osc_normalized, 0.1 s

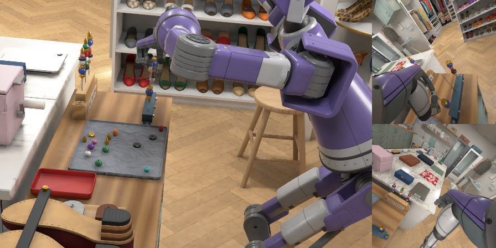R 517 -324 421, 0 0 -100, 100 0 0, 96, tips 15 -12 123, 21 106 124, 4 106 125, -13 107 122. L 504 -75 162, 2 -2 -100, -72 69 -3, 4, tips 18 -32 107, 18 -59 109, 6 -44 67, -10 -41 60. Base. Camera 343 1640 879, 2 -89 -46, -99 -7 9

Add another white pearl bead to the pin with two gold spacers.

[0.000, 0.000, 0.000, 0.000, 0.000, 0.000, -1.00, 0.000, 0.000, 0.000, 0.000, 0.000, 0.000, 0.000, 0.000, 0.000, 0.000, 0.000, 0.000, 0.000, 0.000, -0.006, 0.000, 0.000, 0.000, 1.00, 0.000, 0.000, 0.000, 0.000, 0.000, 0.000, 0.000, 0.000, 0.000, 0.000, 0.000, 0.000, 0.000, 0.000, 0.000]
